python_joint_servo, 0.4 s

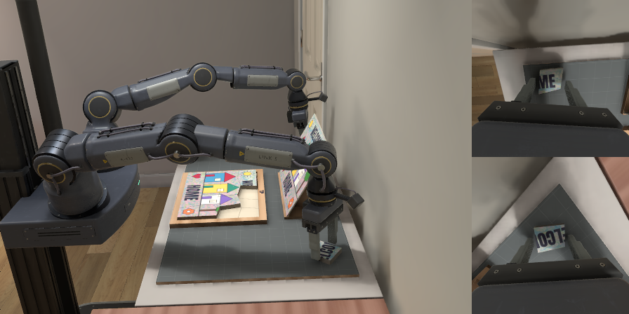R joints 10 75 -2 20 -19 79 29, 698 -340 32, 4 -3 -100, -61 -79 0, 70. L joints 7 75 -5 18 -12 75 -16, 729 301 48, 15 -2 -99, -16 -99 0, 60. Torso joints 507. Base. Camera 535 -1330 697, -3 92 -39, 100 1 -6
right.servo_j([0.182, 1.303, -0.032, 0.350, -0.336, 1.383, 0.511])
right.gripper.move(0.070)
left.servo_j([0.122, 1.314, -0.095, 0.319, -0.216, 1.315, -0.285])
left.gripper.move(0.060)
torso.move(0.507)
base.move(0.000, 0.000, 0.000)

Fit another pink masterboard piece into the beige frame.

right.servo_j([0.182, 1.302, -0.032, 0.360, -0.336, 1.377, 0.513])
right.gripper.move(0.067)
